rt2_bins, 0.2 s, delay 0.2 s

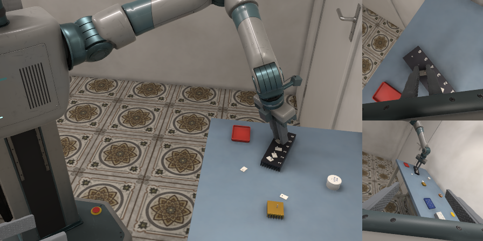R 614 -101 265, -9 97 -23, 88 18 43, 128. L 487 657 42, 2 36 -93, 100 -7 0, 19. Camera 1089 -144 792, -67 46 -58, 57 82 0

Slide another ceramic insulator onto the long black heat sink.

0 128 128 128 128 128 128 0 128 127 128 128 128 128 187
